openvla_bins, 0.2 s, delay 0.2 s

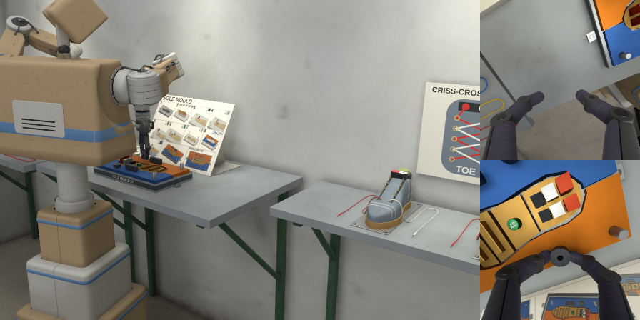R -381 -20 1983, 0 96 27, -43 -24 87, 23, tips 0 -20 146, 0 20 146. L -646 -131 2008, 0 96 28, 49 24 -84, 45, tips 0 31 146, 0 -31 146. Base. Camera 593, 0 -96 -28

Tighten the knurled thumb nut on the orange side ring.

128 128 128 127 137 130 16 128 128 128 128 128 128 128 128 128 128 128 128 92 128 128 128 128 128 128 128 128 128
